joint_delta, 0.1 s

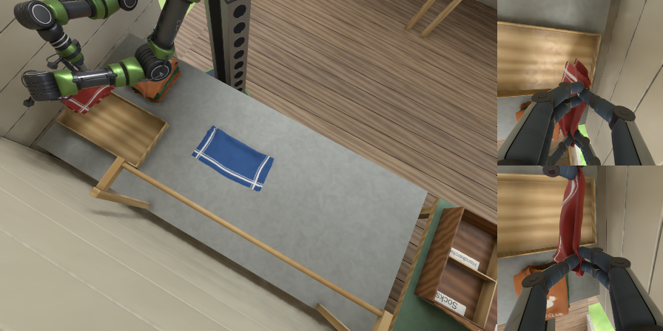R joints -30 33 90 27 -115 100, 570 72 266, 23 -17 -96, 49 -83 27, 0, tips 0 -10 143, 12 5 146, -12 5 145. L joints 3 31 87 50 -90 132, 674 131 267, 4 -28 -96, 49 -83 27, 0, tips 0 7 144, 12 -3 146, -12 -3 146. Torso joints 716. Base. Camera 347 893 1157, -16 -18 -97, -86 51 5

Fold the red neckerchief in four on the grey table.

R525515463460504448500t500521488i500482490m500485493 L484530423524563467500t500477486i500518490m500519489 B500500500
